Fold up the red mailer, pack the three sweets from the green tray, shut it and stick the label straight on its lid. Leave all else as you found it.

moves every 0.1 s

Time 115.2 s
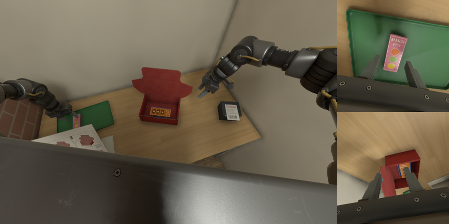C561 R543642362463593505487500401050e608559315 L345682340500600500594500534057e359567298 E508560

L504519500
L504522499
L502518500
L501513500
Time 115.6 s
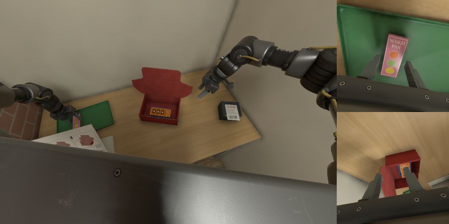C561 R543642362463593505487500401050e608559314 L346689339500600500594500534057e362573300 E508560

L501509500
L499508499
L500508500
L500508500
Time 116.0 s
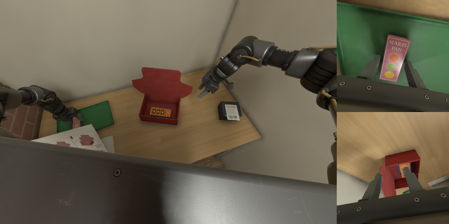C561 R543642362463593505487500401050e608559315 L346693340500600500594500534057e364576301 E508560

L501506500
L500504500
hold
hold
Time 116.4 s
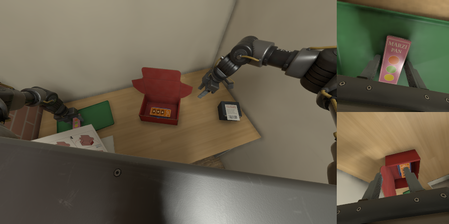C561 R543642362463593505487500401050e608559314 L346695340500600500594500535057e365578301 E508560

L500500499500500500497
hold
hold
L501499500500500500497
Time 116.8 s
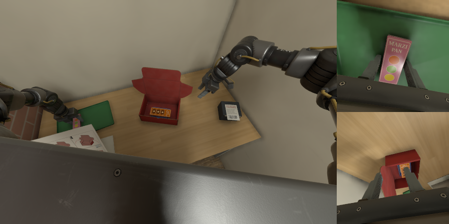C561 R543642362463593505487500401050e608559314 L346695339500600500594500535051e365578301 E508560

hold
L500499500500500500497
hold
L500500500500500500497
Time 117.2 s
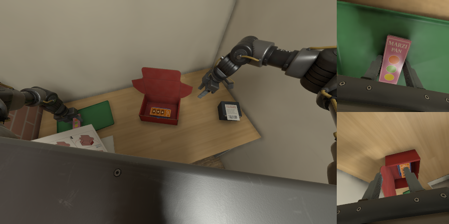C561 R543642362463593505487500401050e608559314 L346695339500600500594500535045e364578301 E508560

hold
L500500500500500500497
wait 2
L500499500
L500493500
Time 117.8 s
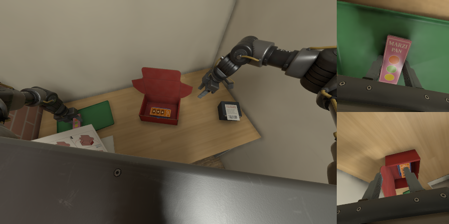C561 R543642362463593505487500401050e608559314 L346695339500600500594500535045e365578301 E508560

L500485500
L500471500
L501463500
L500471500
